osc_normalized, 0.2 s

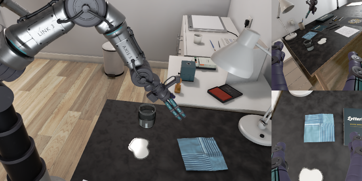R 367 -471 989, 50 -45 -74, -67 -74 0, 83, tips 0 -50 96, 8 49 97, -8 49 97. L 331 130 1066, -4 -98 -17, -93 9 -35, 83, tips 0 50 96, 8 -49 97, -8 -49 97. Camera -118 -731 1425, 61 54 -58, 67 -75 0

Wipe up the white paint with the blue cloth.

[-0.007, -0.001, -0.109, 0.000, 0.000, 0.000, -1.00, 0.000, 0.000, 0.000, 0.000, 0.000, 0.000, 0.000, 0.000, 0.000, 0.002, -0.003, -0.109, 0.000, 0.000, 0.000, -1.00, 0.000, 0.000, 0.000, 0.000, 0.000, 0.000, 0.000, 0.000, 0.000]
